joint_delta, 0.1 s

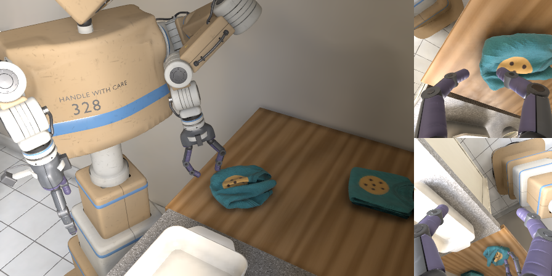R joints 138 37 -120 125 -60 28 15, 330 -219 1084, 4 14 -99, -96 28 0, 106, tips 0 -62 146, 0 61 146. L joints 124 4 -123 134 -60 0 96, 301 174 974, 20 14 -97, 41 89 21, 41, tips 0 29 146, 0 -29 146. Torso joints 542. Base. Camera 1015 -357 1720, -65 48 -58, 60 80 0

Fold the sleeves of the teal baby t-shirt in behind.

R500500500500500500500501t500500500i500501500 L534549520575506512524501t500500500i500500500 B500500500
